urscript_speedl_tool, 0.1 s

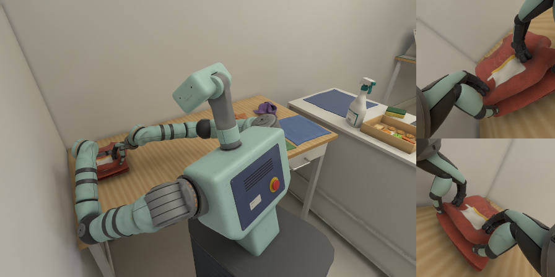R -440 674 873, -34 92 -20, -73 -12 68, 37, tips 13 15 104, 18 64 104, 3 64 105. L -535 673 813, -6 100 7, 66 9 -75, 33, tips 13 -16 104, 17 -63 105, 3 -61 105. Base. Camera 1523, -2 55 84, 100 4 0

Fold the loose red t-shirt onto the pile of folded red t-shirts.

speedl(in_tool([-0.002, -0.018, -0.004, 0.00, 0.00, 0.00]), a=5) # right
rq_move(146) # right
set_thumb([0.000, 0.000, 0.000]) # right
set_index([0.000, 0.000, 0.000]) # right
set_middle([0.000, 0.000, 0.000]) # right
speedl(in_tool([0.002, 0.021, -0.005, 0.00, 0.00, 0.00]), a=5) # left
rq_move(152) # left
set_thumb([0.000, 0.000, 0.000]) # left
set_index([0.000, 0.000, 0.000]) # left
set_middle([0.000, 0.000, 0.000]) # left
set_base([0.000, 0.000, 0.00])
